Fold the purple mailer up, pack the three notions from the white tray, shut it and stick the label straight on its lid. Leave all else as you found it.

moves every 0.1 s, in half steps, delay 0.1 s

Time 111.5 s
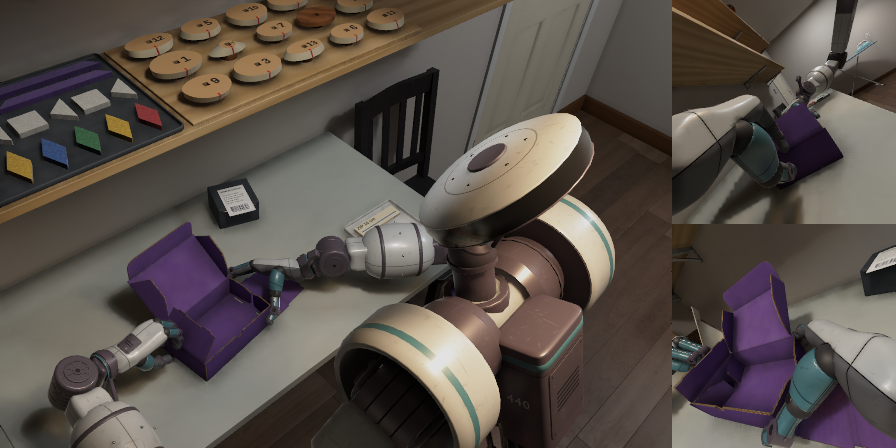C544 R469813498446547430421501561119t520475645i531639645m508638650e632780528 L434805455535581547451558435012t522473653i526435648m509446593e473793336

Ri501492504 L522524516459498530500t500497500i497481507
R485504483503504501500t508504502i501491504 L522536516457500531500t500497500
Ri501490504 L520548512460500527500t500496500i497482507
Rt508505502 L516560505464498522500t500491499i497486507m500500498
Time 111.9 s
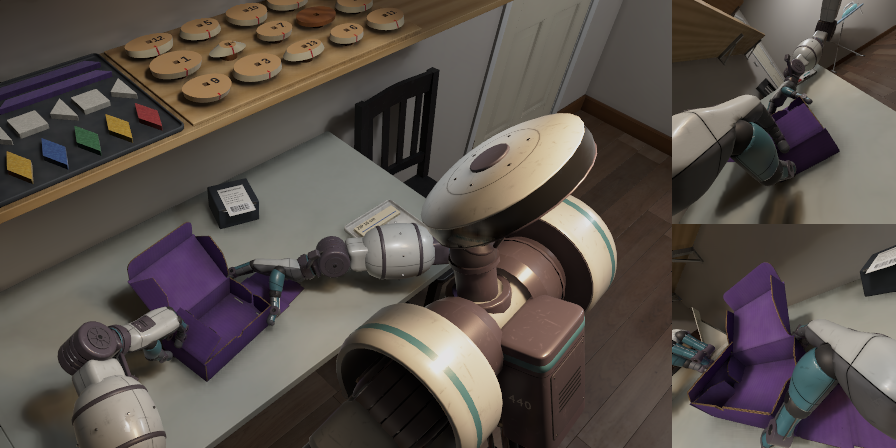C544 R469813498446547430421501561119t520472644i531640645m508638650e632780528 L435804456517596524442529424008t522470653i526437647m509446593e464785335

R485502483t508505502 L512566501470498520500t501482496i498493505m500501496
Rt507505502i501489504 L509570495471498519500t501480495i498494505
Rm499499501 L505560497476498519500t502474492i499496504m500500496
Rt506505502 L504564496477498516500t502479494i498492505m500500496
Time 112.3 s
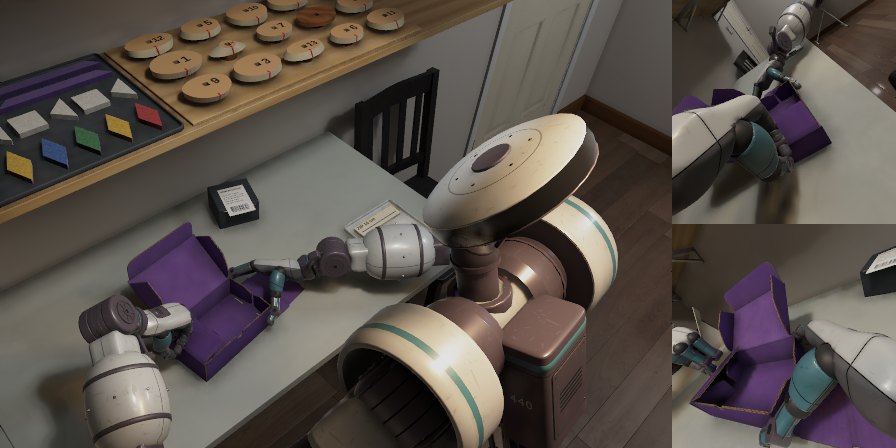C544 R470813498446547430421500561119t522474645i531640646m508638650e632780528 L436807456502600503440504420000t522461652i528449643m509447590e458780338

L504570494477498516500t501486496i497486507m500500496
Rt502504502i499501500m498498500 L504574491477498516500t501492498i497481509m500500496
R492504502499500498500t500507503m499497501 L491506500503500496500t500493499m500500498
Rt499511504i499499501m499495501 Lt500496500i496477510m500500502
